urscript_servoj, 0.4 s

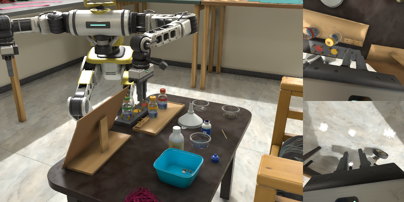R joints 74 77 -63 118 -88 102 -79, 361 -339 173, 0 -1 -100, -86 -51 0, 30. L joints 99 45 -103 87 97 -83 -73, 502 244 126, 0 0 -100, 91 -41 0, 15. Torso joints 31. Base. Camera 1608 360 586, -92 -7 -39, -7 100 -1
servoj([1.2933, 1.3385, -1.0941, 2.0668, -1.5352, 1.7821, -1.3843]) # right
rq_move(185) # right
servoj([1.7258, 0.7828, -1.7990, 1.5206, 1.6868, -1.4553, -1.2727]) # left
rq_move(220) # left
set_torso([0.031])
set_base([0.000, 0.000, 0.0000])

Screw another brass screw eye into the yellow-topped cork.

servoj([1.7085, 0.7831, -1.8018, 1.5172, 1.6761, -1.4401, -1.2754]) # left
rq_move(221) # left
set_base([0.000, 0.000, -0.0002])
